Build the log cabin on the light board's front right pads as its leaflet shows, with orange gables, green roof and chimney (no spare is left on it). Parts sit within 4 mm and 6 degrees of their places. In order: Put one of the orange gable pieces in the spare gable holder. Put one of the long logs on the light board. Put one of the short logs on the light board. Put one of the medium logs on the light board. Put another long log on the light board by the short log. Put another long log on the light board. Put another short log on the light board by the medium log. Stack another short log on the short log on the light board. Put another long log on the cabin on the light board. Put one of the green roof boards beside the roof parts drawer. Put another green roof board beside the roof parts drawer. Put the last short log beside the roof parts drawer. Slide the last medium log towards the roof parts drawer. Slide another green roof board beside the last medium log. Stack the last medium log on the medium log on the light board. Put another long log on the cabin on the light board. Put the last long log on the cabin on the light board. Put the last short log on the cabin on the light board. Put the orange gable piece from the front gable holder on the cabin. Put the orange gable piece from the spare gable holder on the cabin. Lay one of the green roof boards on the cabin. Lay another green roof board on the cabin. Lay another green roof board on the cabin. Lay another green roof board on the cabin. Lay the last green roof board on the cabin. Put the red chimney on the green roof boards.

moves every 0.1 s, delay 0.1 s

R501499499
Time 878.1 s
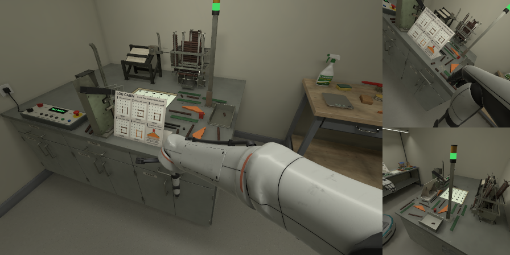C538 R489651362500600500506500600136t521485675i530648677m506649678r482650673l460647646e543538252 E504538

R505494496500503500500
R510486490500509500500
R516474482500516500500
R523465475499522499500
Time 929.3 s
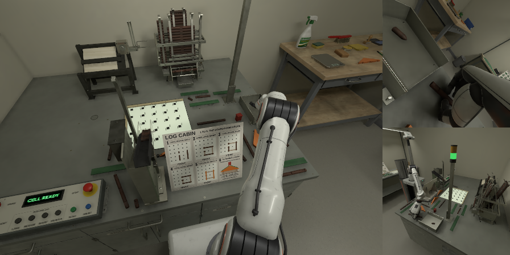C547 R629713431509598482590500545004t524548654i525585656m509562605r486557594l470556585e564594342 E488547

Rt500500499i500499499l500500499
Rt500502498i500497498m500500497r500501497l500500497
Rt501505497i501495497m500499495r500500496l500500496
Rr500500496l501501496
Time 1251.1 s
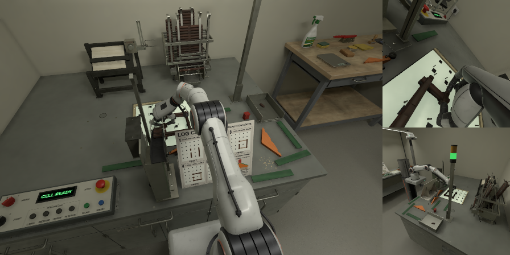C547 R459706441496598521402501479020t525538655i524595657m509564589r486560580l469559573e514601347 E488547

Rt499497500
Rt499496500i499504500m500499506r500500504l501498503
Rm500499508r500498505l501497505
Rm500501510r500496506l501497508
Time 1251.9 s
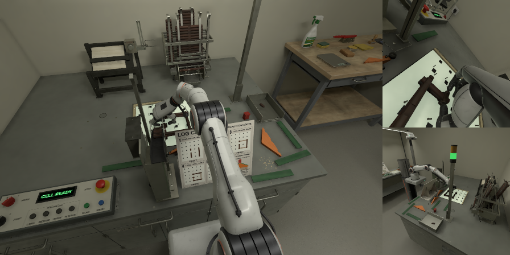C547 R459706441496598521402501479027t523533655i523600657m509562603r486557590l469556582e514601347 E488547

Rr500500503
R500494499r500500502l501500502
R500486499
R501479499499502499500
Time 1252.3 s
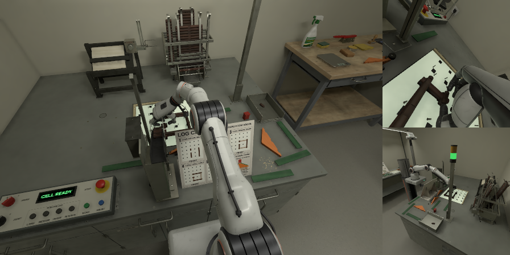C547 R459704441496598521402501479027t523533655i523600657m508562605r486557593l470556584e514600347 E488547

R503479498497507498500
R505484496493514496500
R506489494490521493500
R507492493488527492500
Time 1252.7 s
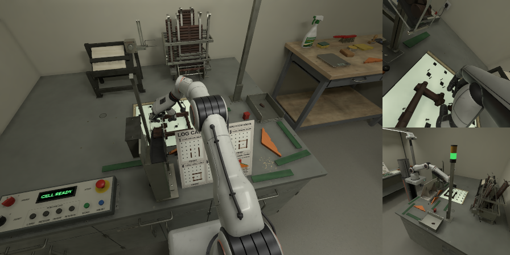C547 R461697439506599511400506500027t523533655i523600657m508562605r486557594l470556584e513592344 E488547

R507492493488531492500
R507492494488532492500
R507492493489532492500
R508493492490532492500
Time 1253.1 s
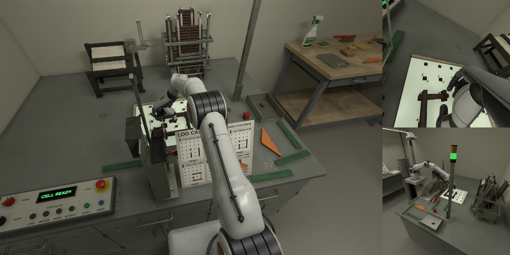C547 R464694436516598489410519539027t523533655i523600657m508562605r486557594l470556584e512588342 E488547

R509493491490532491500
R511493490489532491500
R513494489490532491500
R514495489491532491500
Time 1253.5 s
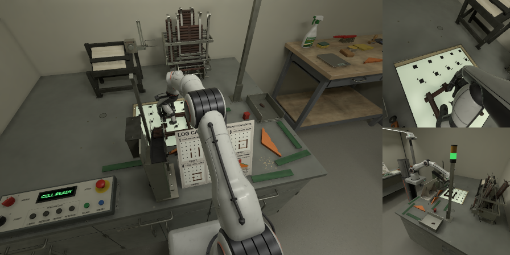C547 R469691430514591462447539575027t523533655i523600657m508562605r486557594l470556584e510584339 E488547

R513495488491532491500
R513497487491532491500
R513497487492532491500
R513497487493533491500
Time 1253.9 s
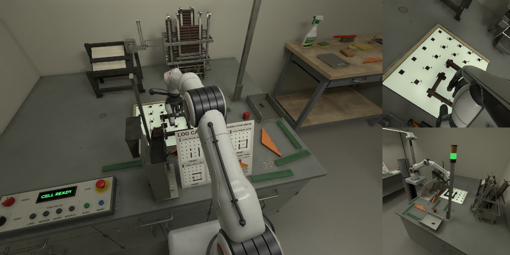C547 R473690425503585448487552584027t523533655i523600657m508562605r486557594l470556584e510582339 E488547

R512497487493533491500
R512498487493533491500
R513499486493532491500
R513498485493532490500
